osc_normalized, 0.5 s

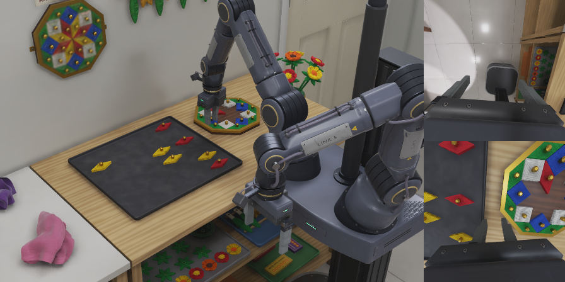R 33 -608 80, 0 -3 -100, -96 -27 1, 31. L 423 140 280, 0 0 -100, 0 -100 0, 110. Base. Camera 1109 868 1189, -49 -67 -55, -81 59 0

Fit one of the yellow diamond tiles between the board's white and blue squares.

[0.475, 0.513, -0.110, 0.031, 0.017, 0.284, 0.43, 0.002, 0.002, -0.001, 0.000, 0.000, 0.000, -1.00, 0.000, 0.000, 0.000]
